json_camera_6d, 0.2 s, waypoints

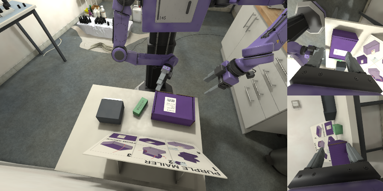R 91 -58 793, -44 82 -36, 1 41 91, 70. L 296 -42 604, -38 44 81, -19 82 -54, 70. Base. Camera 693, 2 -54 -84
{"right": {"position": [0.091, -0.058, 0.793], "rotation": [-0.899, -0.395, 0.187, 0.012, 0.406, 0.914], "gripper": 0.070}, "left": {"position": [0.296, -0.042, 0.604], "rotation": [0.904, 0.358, 0.233, -0.188, 0.823, -0.536], "gripper": 0.070}, "base": [0.000, 0.000, 0.000]}

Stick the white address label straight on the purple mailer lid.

{"right": {"position": [0.076, -0.065, 0.788], "rotation": [-0.903, -0.389, 0.184, 0.010, 0.410, 0.912], "gripper": 0.070}, "left": {"position": [0.296, -0.042, 0.604], "rotation": [0.907, 0.353, 0.228, -0.181, 0.818, -0.545], "gripper": 0.070}, "base": [0.000, 0.000, 0.001]}
